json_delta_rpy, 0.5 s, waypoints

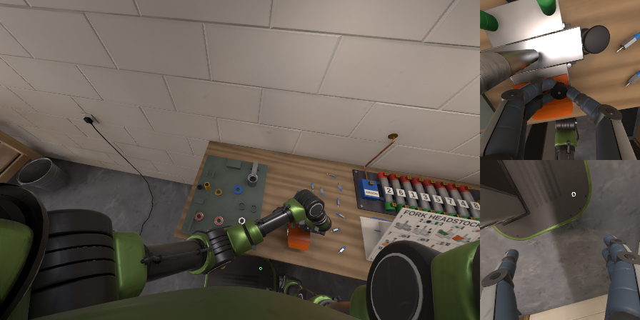R 32 -207 537, 8 -3 -100, 95 -29 9, 126, tips 0 -75 146, 12 74 147, -12 74 147. L 297 -277 901, 0 0 -100, -42 -91 0, 15, tips 0 17 144, 12 -15 146, -12 -15 146. Base. Camera 101 3 1726, 53 5 -84, 8 -100 0

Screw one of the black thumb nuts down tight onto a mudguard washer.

{"right": {"position": {"x": -0.1, "y": 0.2, "z": 0.1}, "thumb": {"thumb_x": 0.0, "thumb_y": 0.1, "thumb_z": 0.0}}, "left": {"position": {"x": -0.4, "y": 0.9, "z": 1.1}, "rotation": {"roll": 0.1, "pitch": 0.1, "yaw": -8.2}, "grip": 0.00, "thumb": {"thumb_x": 0.0, "thumb_y": -30.7, "thumb_z": -16.9}, "index": {"index_x": 0.0, "index_y": 23.7, "index_z": -11.7}, "middle": {"middle_x": 0.0, "middle_y": 24.9, "middle_z": -12.0}}, "base": {"forward": -0.2, "left": 0.0, "turn_left": 0.0}}
